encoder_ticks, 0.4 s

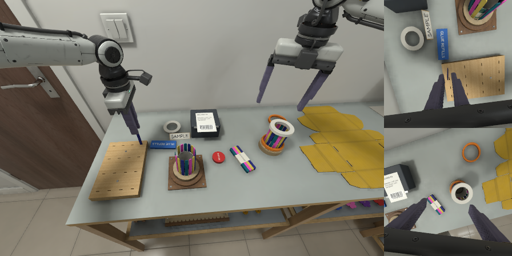R joints 113 51 -100 85 -76 99 -119, 501 -319 1047, 0 0 -100, -45 -89 0, 108. L joints 112 23 -123 78 116 -73 -47, 542 156 938, 0 0 -100, -100 2 0, 18. Torso joints 350. Base. Camera 150 -8 1321, 69 -7 -72, -11 -99 0
3333,2625,908,3016,1180,3176,695,108,3326,2309,653,2933,3368,1216,1519,18,350,0,0,2048

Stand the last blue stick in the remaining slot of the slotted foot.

3333,2625,908,3016,1180,3176,695,108,3326,2309,653,2933,3368,1216,1519,0,350,0,0,2048
